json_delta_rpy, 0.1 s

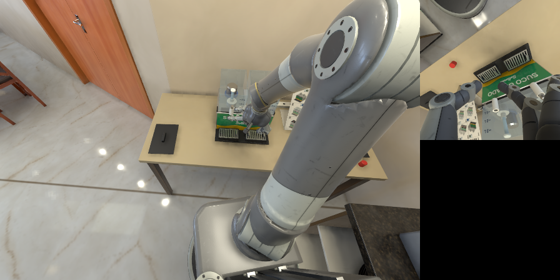R 497 -139 272, 24 -16 -96, 73 68 7, 33, tips 0 -30 175, 30 123 159, 0 27 178, -30 122 160. Base. Camera 11 147 921, 56 -8 -82, -15 -99 0

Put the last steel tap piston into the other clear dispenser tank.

{"arm": {"position": {"x": -14.4, "y": -14.4, "z": -4.7}, "rotation": {"roll": 1.7, "pitch": 1.1, "yaw": -6.2}}}
